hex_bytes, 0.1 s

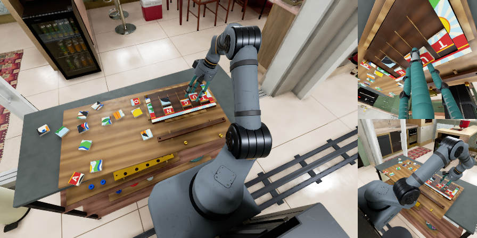R 75 687 634, -34 94 -11, 88 35 31, 58. Base. Camera 766, 0 82 57, 100 0 0

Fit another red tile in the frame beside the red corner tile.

7FC80F80F8008008009A6800800800
